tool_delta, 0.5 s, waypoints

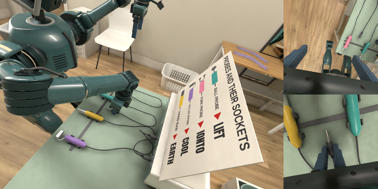R -16 556 425, -19 98 5, 32 1 95, 15. L 35 293 737, 0 100 0, -22 0 -98, 110. Base. Camera 572, 14 70 70, 98 -20 0

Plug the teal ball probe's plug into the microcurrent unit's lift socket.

R502501487501500497485 B500500500
